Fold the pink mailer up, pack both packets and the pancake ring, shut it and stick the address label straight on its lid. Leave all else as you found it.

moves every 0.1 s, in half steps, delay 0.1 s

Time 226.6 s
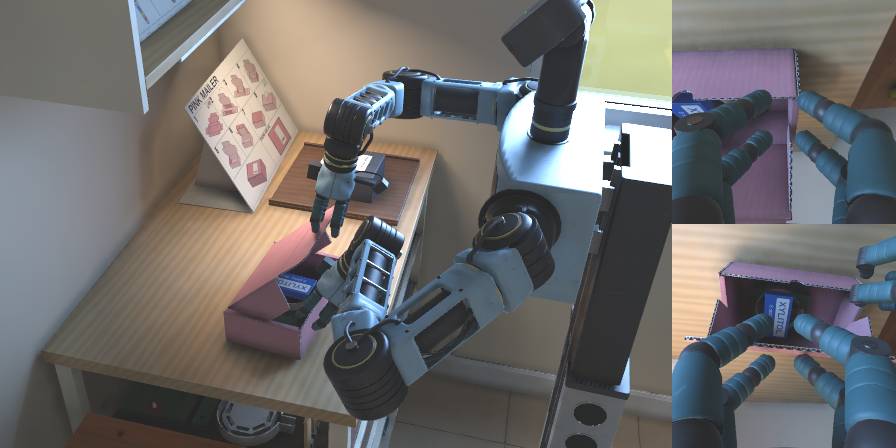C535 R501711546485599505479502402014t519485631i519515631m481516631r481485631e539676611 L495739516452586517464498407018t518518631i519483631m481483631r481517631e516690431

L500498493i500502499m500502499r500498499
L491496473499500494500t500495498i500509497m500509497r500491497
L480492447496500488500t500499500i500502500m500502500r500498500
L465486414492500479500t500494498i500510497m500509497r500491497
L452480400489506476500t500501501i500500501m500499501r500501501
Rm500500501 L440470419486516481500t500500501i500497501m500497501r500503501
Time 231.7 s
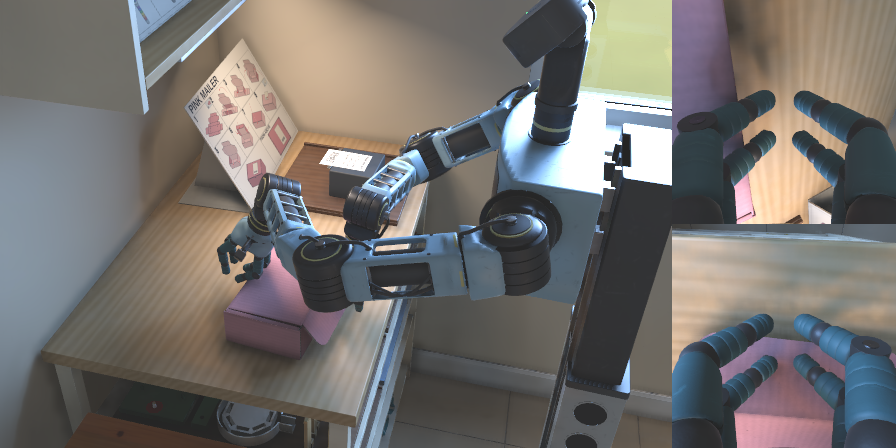C535 R513754543491600503480502402014t519485631i519515631m481516632r481487630e552711608 L456747558459590515415457530013t518515631i519486631m481486631r481515631e502686478

R545502481498498496500r500496503 Li500495502
R556484476496500491500r500495503 Li500494502
R547456478493500481500r500495502 Lm500496501
R531434482490500475500
R513428487489500472500
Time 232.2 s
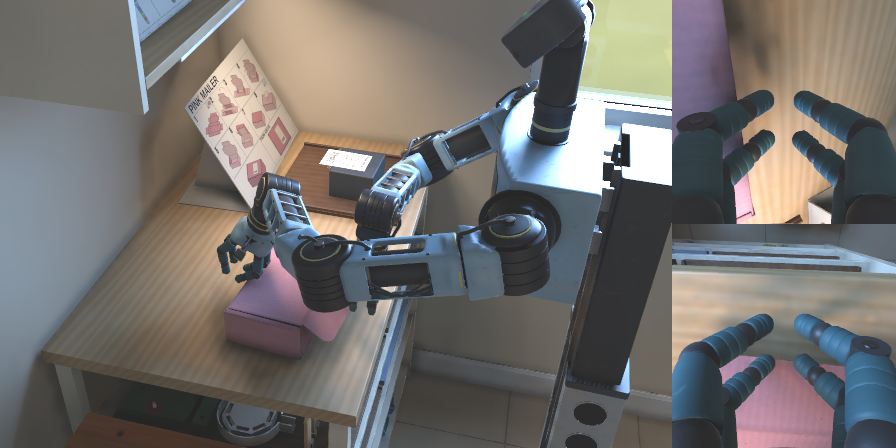C535 R520753540495600502480501402014t519485631i519515631m481516632r481484632e553713608 L456747558460590514415457530014t518515631i519485631m481485632r481515631e502686478

R504436491490500475500r500499500e476474489 Lm500497500
R502458494r500502499
R501476498
Rr500503499
hold
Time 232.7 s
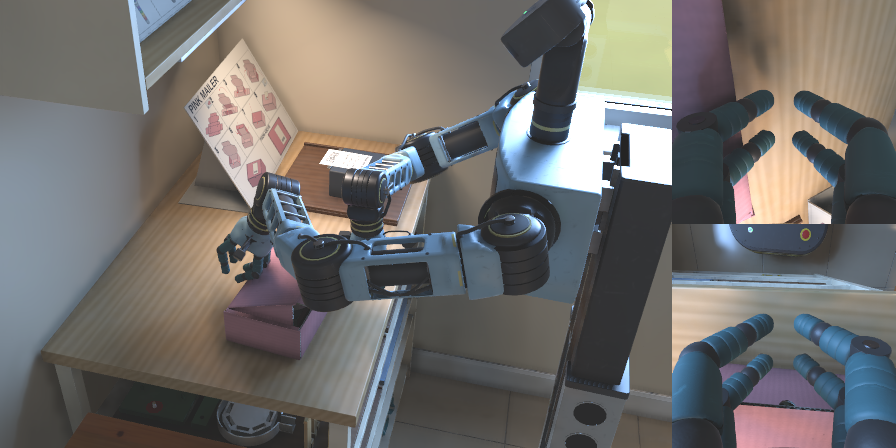C535 R522742538509600496480498402014t519485631i519515631m481516632r481483632e550709606 L456747558459590514415457530014t518515631i519485631m481485631r481515631e502685478

Li500495501
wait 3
R501500498
Lm500496501
hold
hold
R490502501t500496500i500504500m500503500r500496500 L504504498
R479504503 L504504498500502500500
R471506508502500501500
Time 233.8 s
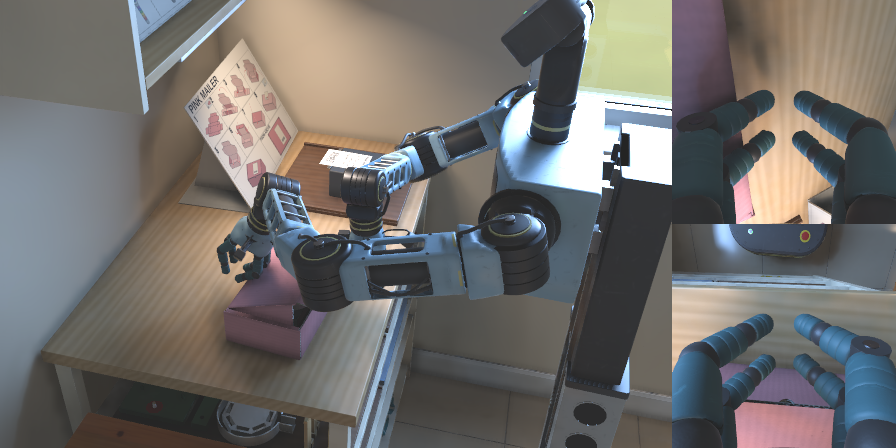C535 R521742538509599496480498402018t519483631i519517631m481517632r481484631e549709605 L456747558459590514415457530013t518515631i519485631m481485631r481515631e502685478

R467508510502500504500
R465510513504500509500r500498500
R465512513506500513500 Li500494502
R463512514507500519500
R460510515508500524500r500498500 Lm500496501
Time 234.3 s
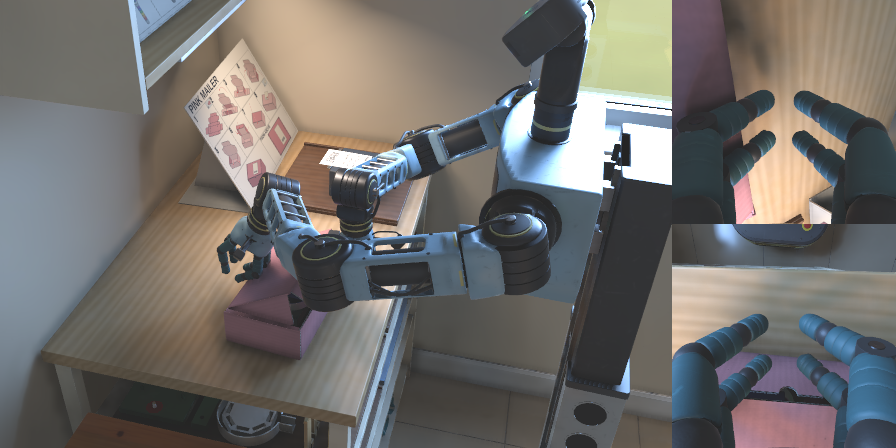C535 R515744540505600498479499402022t519481631i519519631m481519632r481482631e548707605 L455747558460590515415457531014t518515631i519484631m481485631r481515631e502685478

R459508516511498528500 L505506496500500500500
R459506516509498530500 L507508497500500500500
R460504517511498528500r500498500 L507508497500500500500i500497500
R463504514509498527500 L507510497501500503500
R473502513508498521500 L507510497502500511500
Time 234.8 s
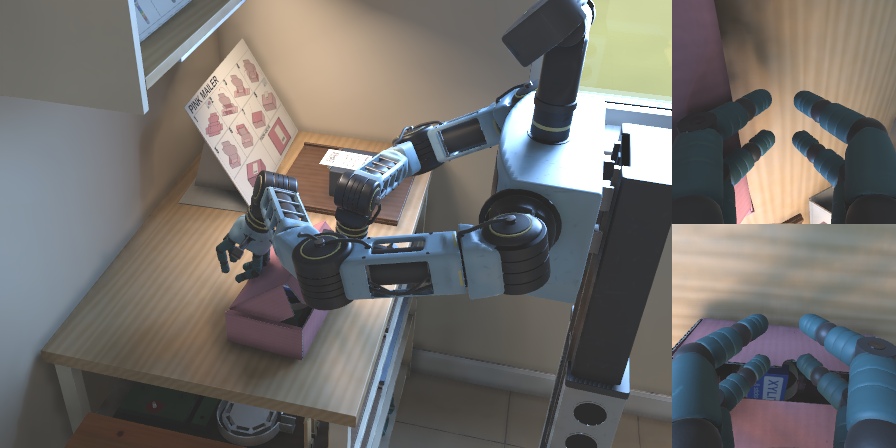C535 R507746543487599505479502402022t519481631i519519631m481519632r481480631e548706607 L455746558462591514414459531016t518515631i519483632m481485631r481515631e502685479

R484500511505500515500 L508508495507500523500i500498499
R495498508504500509500 L510506495512500534500
R499498509505500508500 L510506495515500540500i500499499
R502498508503498507500 L512506496515500540500
R507498512r500500499 L512510496513500539500
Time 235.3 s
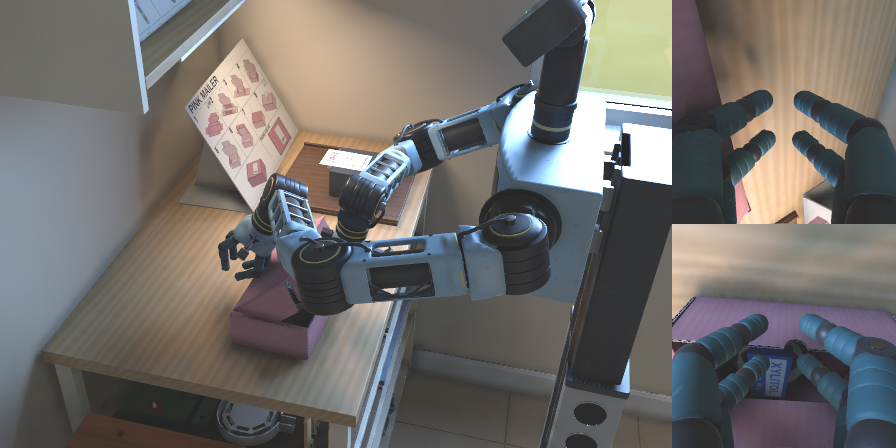C535 R504746545478597507479503402022t519481631i519519631m481519632r481480631e548705609 L456744558452586518419448529014t518515631i519484631m481485631r481515631e502685475

R524492522r500499500 L512514496512500536500
R547484535501500498500 L512516496512500534500m500493500
R574476555502500494500 L509518496511500531500i500495501
R591468573505500489500 L507512497509500530500
R585464597517502485500 L506506499509500527500
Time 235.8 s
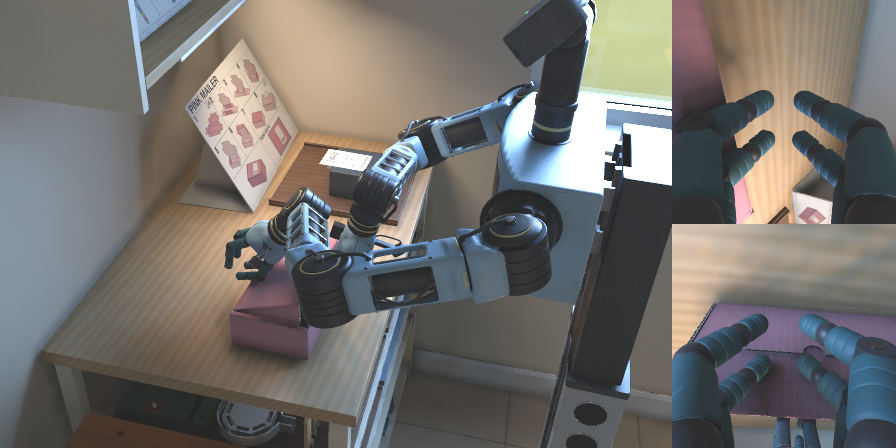C535 R510744549477597508479503402022t519481631i519519631m481519632r481481631e552706614 L457744557436573523431432525015t518515631i519484631m481484631r481515631e502688471

R565460618531504482500r500501500 L506504499508500524500e503512495
R543460632541506481500r500501500e509434563 L506506499508500524500i500499501e500500500
R529460640547506478500e498400565 L507508500509500523500i500500501m500497501e495484508
R517464644549506479500e498380563 L509508504509500523500e488454526
R503470647550508477500e502382553 L506510502508500524500e486424544
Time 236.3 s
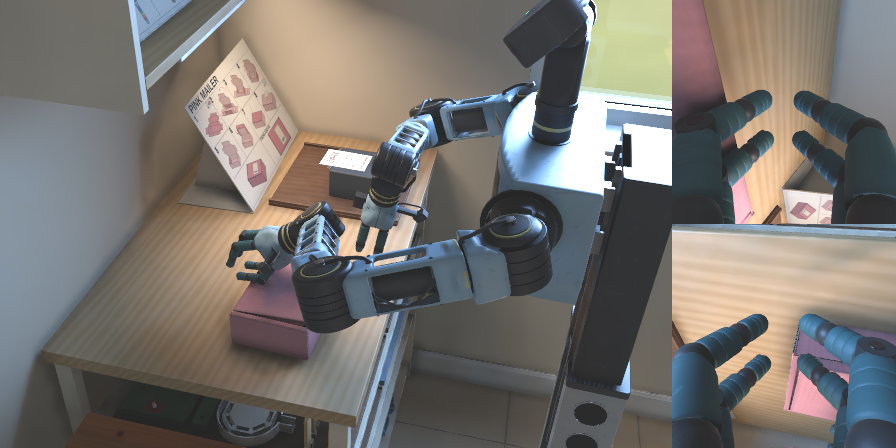C535 R523737572487596525479522405022t519481631i519519631m481519632r481481631e557698628 L458743557426562527442421521015t518515631i519484631m481484631r481515631e502688469

R485480650549508479500e506396539 L504510500507500523500e489418557
R471488650547508478500e504414527 L501510498505498518500e497428553
R451500647545506481500e497422512 L498502496e500450540
R437508640542506482500e487426499 L497494498501498506500i500497500
R424516634541506484500e471432482 L494480498498498496500
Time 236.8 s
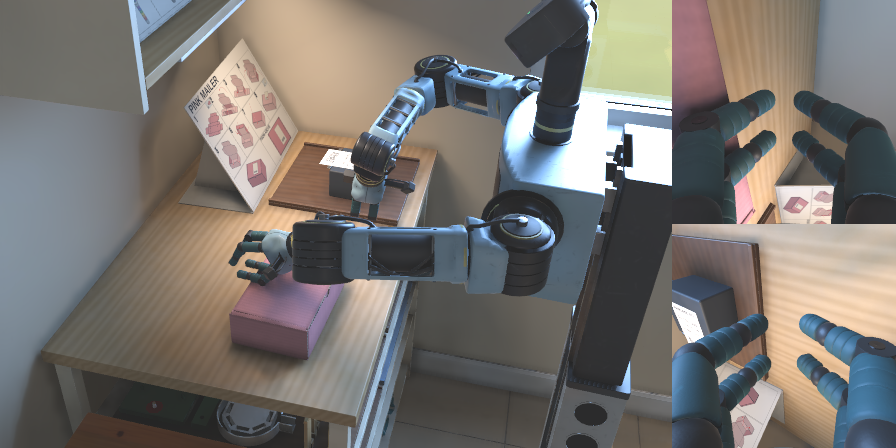C535 R519734603502582557481556420022t519481631i519519631m481519632r481481631e557675636 L459743557420552530451414518013t518515631i519485632m481485631r481515631e500672477

R419516631540506485500e465454473 L494466498494498487500m500495501
R418518628539504487500e462476466 L503460492490498475500i500500499m500499500
R418518628539502487500 L514462485487498465500i500502500m500503500
R417520625537502486500 L521466482485500460500i500502500m500504499
R417520622536502488500 L522472481484500454500
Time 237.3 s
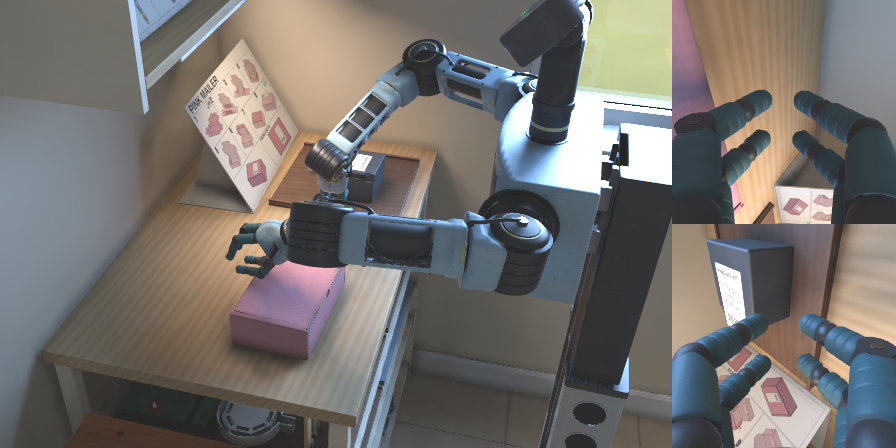C535 R503738629513564576485577438022t519481631i519519631m481519632r481481631e550671629 L459738556427564525440423522015t518515631i519484631m481482632r481515631e500663475

R428518606533502490500 L520474480484500451500
R443512585526500493500 L521476478484500451500
R465506554518498495500 L524474477484500451500
R484502528 L524472477484500451500
L524474477483502449500
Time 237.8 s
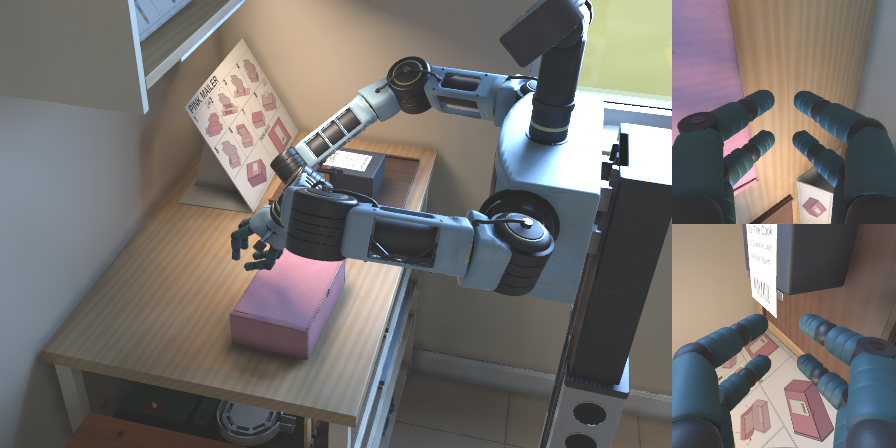C535 R490741647519548585490588453022t519481631i519519631m481519632r481481631e544677621 L463733551451585517420448529013t518515631i519485631m481485631r481515631e501658471

L521476478483500449500
L521476478485500450500
R500500500502500501500 L522478481484500454500
L517484485488502466500
hold
